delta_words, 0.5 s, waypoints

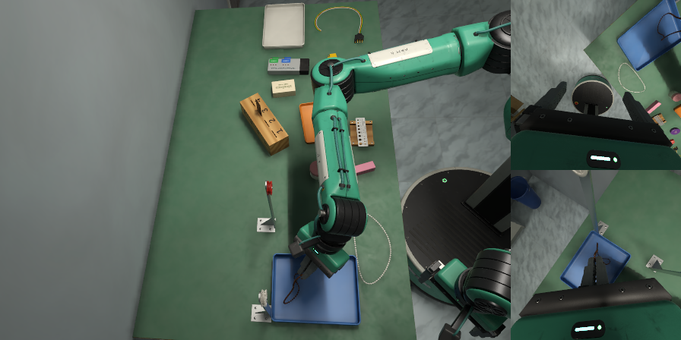R 12 897 194, -37 88 -31, -64 0 76, 3. L 278 791 105, 0 100 0, -60 0 80, 110. Camera 1090, -10 88 46, 99 11 0

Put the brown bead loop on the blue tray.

R right 67 down 106 near 4 tipaway 4 tipright 6 close 3 L right 0 tipaway 0
